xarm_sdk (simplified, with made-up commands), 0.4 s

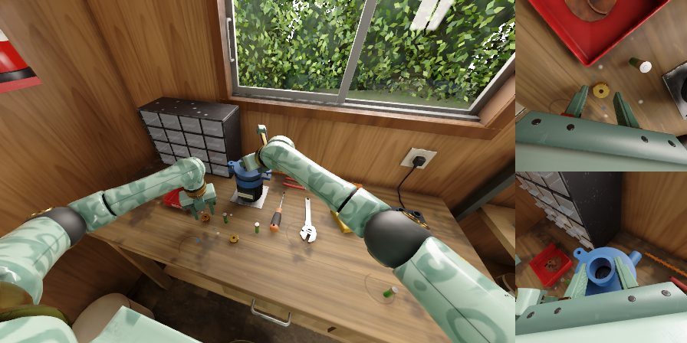R 603 205 183, 49 60 -63, 77 -64 0, 46. L 431 325 39, -1 -1 -100, 63 -78 0, 47. Base. Head 17 41. Camera 129 25 577, 72 22 -66, 29 -96 0
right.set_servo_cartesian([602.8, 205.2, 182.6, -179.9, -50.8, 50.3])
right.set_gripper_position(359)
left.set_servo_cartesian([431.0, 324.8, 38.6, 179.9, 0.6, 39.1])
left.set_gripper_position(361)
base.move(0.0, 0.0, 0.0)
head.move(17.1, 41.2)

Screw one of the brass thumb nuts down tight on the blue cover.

right.set_servo_cartesian([602.4, 204.7, 175.1, -179.8, -50.9, 50.3])
right.set_gripper_position(232)
left.set_servo_cartesian([430.2, 324.5, 27.7, 179.8, 0.6, 39.1])
